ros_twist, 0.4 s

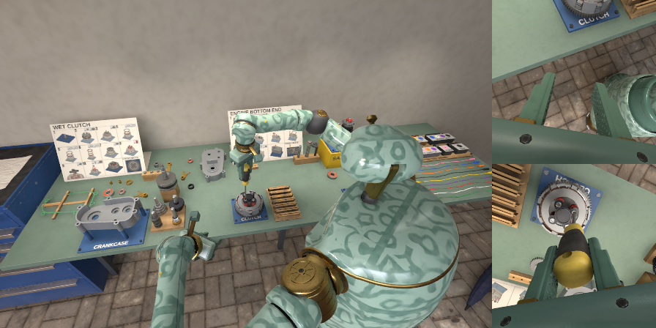R 488 32 261, 1 0 -100, 1 100 0, 32. L 403 274 174, 23 -63 -74, -94 -34 0, 42. Base. Camera 34 467 865, 54 -52 -67, -70 -71 -1

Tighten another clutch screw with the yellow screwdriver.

right_twist: {linear: {x: -0.005, y: -0.004, z: -0.001}, angular: {x: 0.02, y: -0.02, z: -2.20}}
right_gripper: {position: 0.022}
left_twist: {linear: {x: 0.000, y: 0.000, z: 0.000}, angular: {x: 0.00, y: 0.00, z: 0.00}}
left_gripper: {position: 0.042}
cmd_vel: {linear: {x: 0.000, y: 0.000}, angular: {z: 0.000}}
